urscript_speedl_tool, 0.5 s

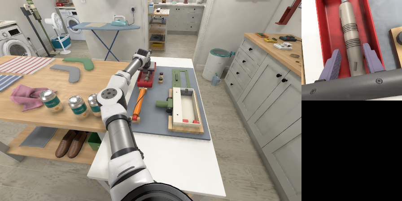R -22 468 801, 8 80 59, 99 -1 -13, 44. Base. Camera 513, 0 68 73, 100 0 0

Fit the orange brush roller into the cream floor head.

speedl(in_tool([-0.036, 0.001, -0.161, 0.01, -0.03, 0.01]), a=5)
rq_move(135)
set_base([0.000, 0.000, 0.000])
